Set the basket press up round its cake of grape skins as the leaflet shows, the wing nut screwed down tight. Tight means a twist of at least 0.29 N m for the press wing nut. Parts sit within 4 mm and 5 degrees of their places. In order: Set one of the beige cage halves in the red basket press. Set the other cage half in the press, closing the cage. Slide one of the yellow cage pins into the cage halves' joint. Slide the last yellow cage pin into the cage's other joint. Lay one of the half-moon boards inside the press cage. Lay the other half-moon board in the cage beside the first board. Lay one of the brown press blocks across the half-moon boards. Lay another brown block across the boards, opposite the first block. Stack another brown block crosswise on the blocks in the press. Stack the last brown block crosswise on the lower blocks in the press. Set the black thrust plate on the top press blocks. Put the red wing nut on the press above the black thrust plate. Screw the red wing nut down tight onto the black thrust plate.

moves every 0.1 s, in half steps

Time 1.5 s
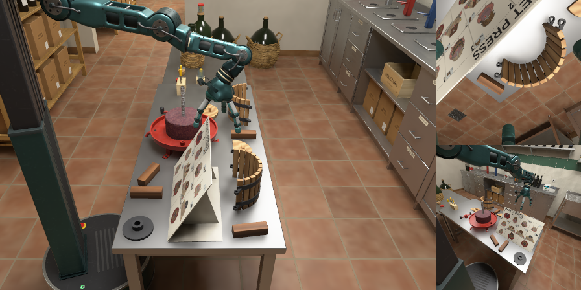C534 R505654520500600500595500531148t500416653i573542653m427542653e460577536

hold
R503500497499500498500
R512500487496496495500
R525500470489490491500
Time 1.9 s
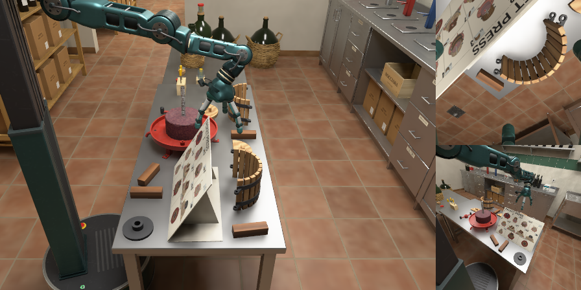C534 R507654518502600498594498533148t500416653i573542653m427542653e460579536

R538496453481484485500
R546488441476480481500e490528498
R548480434472480480500e489538499
R542476436472482480500
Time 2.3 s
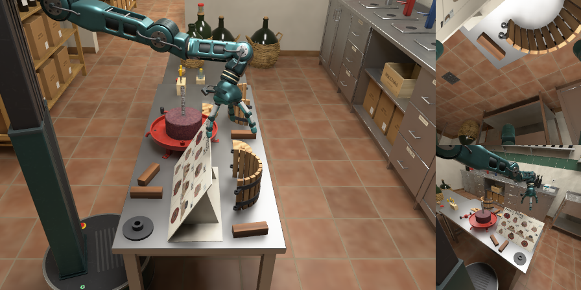C534 R515652506515597484589494545148t500416653i573542653m427542653e458585536

R535474446474484483500
R522478459479488489500
R513484475486494493500
R505494490
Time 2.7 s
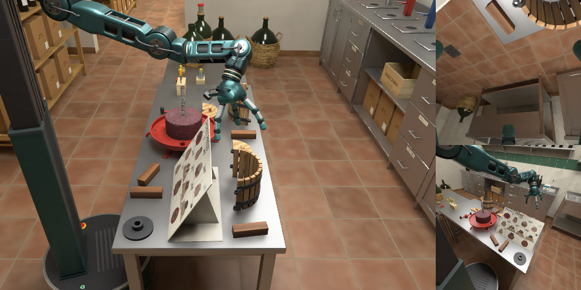C534 R521647496526592471584493554148t500416653i573542653m427542653e456591536

hold
R500500500499500498500
hold
R497502500500498500500
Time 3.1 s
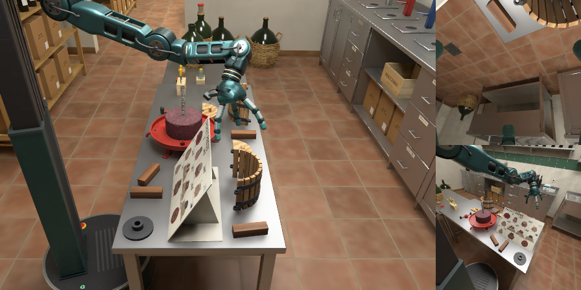C534 R521647496527592470584493554148t500416653i573542653m427542653e456592536

R486512493504492502500
R471526483508486503500
R453536474514480504500
R438542472517476504500
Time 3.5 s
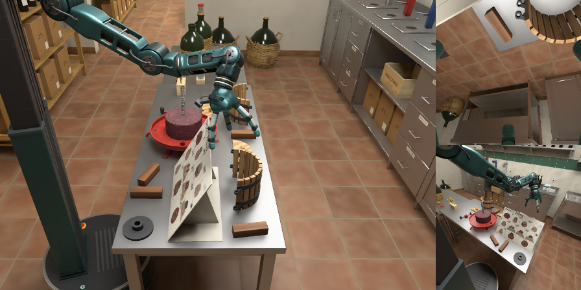C534 R514653493527594481577491563148t500416653i573542653m427542653e450604533

R422544472515472502500
R411542474514470498500
R399544479513470497500
R393544485512470495500
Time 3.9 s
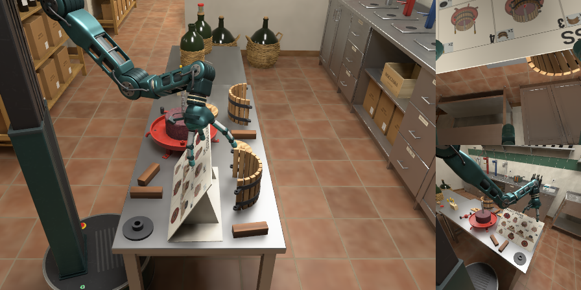C534 R497661488530595495563484576148t500416653i573542653m427542653e433625528

R387542490510472494500
R386540494506474492500
R384538498503474492500
R385536503503476492500
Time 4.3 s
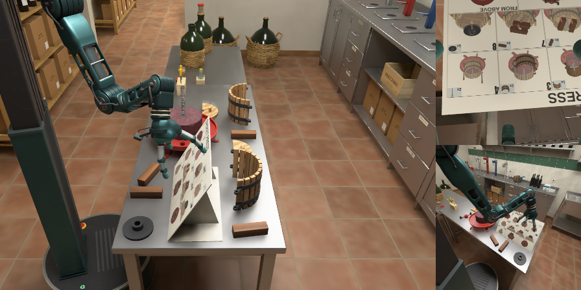C534 R469671488536593508543476587148t500416653i573542653m427542653e409641530

R385534503502476493500
R384534504499476493500
R383536507499478493500
R388534508499480493500
